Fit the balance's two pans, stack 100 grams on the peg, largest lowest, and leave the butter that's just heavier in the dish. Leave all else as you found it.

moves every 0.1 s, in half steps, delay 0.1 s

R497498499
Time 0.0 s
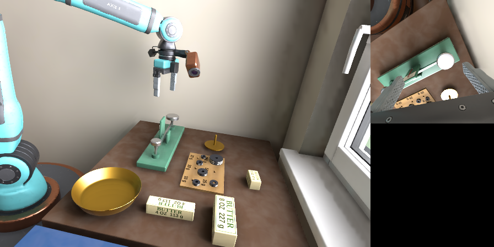C523 R485561470500600500545500589110

E510502
E534508
E568516
E601525
E624530
E632532
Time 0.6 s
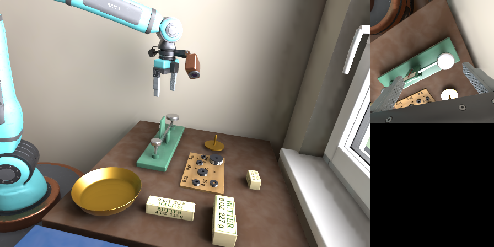C523 R485561470500600500545500589110

E622530
E597524
E561515
hold
hold
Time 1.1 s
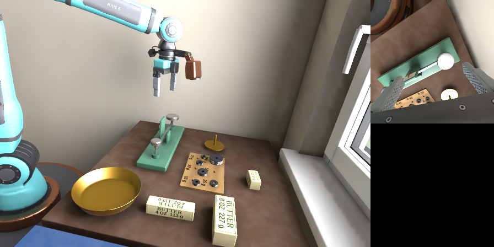C523 R485561470500600500545500589110

hold
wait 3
E500502
E500519
E500548
E500581
